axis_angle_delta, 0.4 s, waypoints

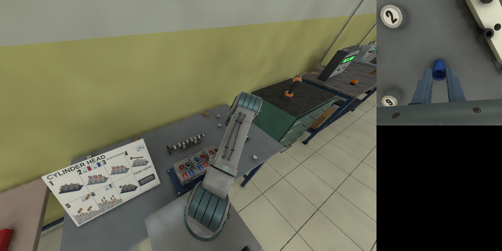R 428 -500 42, 0 0 -100, -86 51 0, 19. Base. Head -29 45. Camera -5 110 779, 62 -35 -70, -49 -87 0

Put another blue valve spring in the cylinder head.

position: -0.1 0.2 2.2; rotation: 0.02 -0.01 1.00 1.0; gripper: 0.0
base: 0.0 0.0 0.0
